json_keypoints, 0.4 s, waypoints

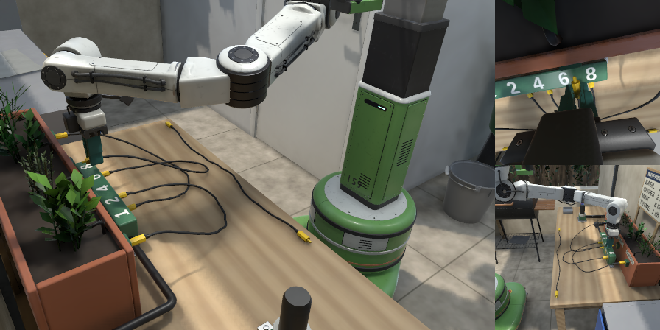R 887 -83 111, -1 0 -100, 0 -100 0, 12. Base. Camera 1109 761 613, -52 -67 -53, -80 59 5
{"arm": {"points": [887.7, -82.6, 230.9, 887.1, -66.5, 110.9, 886.9, -99.0, 110.9]}, "base": [0.0, 0.0, 0.000]}

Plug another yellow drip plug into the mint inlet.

{"arm": {"points": [889.9, -81.7, 230.6, 889.4, -71.6, 110.6, 889.4, -92.0, 110.7]}, "base": [0.1, 0.0, 0.000]}
